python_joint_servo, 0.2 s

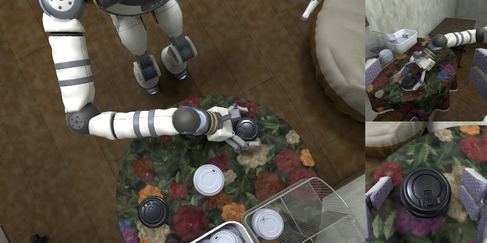R joints 89 26 112 97 65 49 -9, 519 66 733, 34 70 -63, 93 -35 12, 96. L joints 152 105 88 140 -43 -44 153, 331 190 1013, 51 -83 -22, -85 -52 -4, 120. Torso joints 339. Camera 577 -171 1663, -18 8 -98, 48 88 -1
right.servo_j([1.549, 0.450, 1.950, 1.692, 1.135, 0.862, -0.157])
right.gripper.move(0.096)
left.servo_j([2.660, 1.839, 1.540, 2.437, -0.753, -0.769, 2.671])
left.gripper.move(0.120)
torso.move(0.339)

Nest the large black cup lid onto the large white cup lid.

right.servo_j([1.594, 0.456, 1.965, 1.721, 1.151, 0.904, -0.117])
right.gripper.move(0.110)
